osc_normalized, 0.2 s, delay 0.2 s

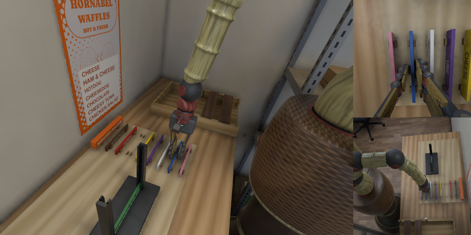R 453 173 26, -3 11 -99, 96 29 0, 19. Camera 210 656 574, 40 -72 -57, -82 -56 13

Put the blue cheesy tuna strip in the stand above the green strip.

[0.000, 0.000, 0.000, 0.000, 0.000, 0.000, 1.00]
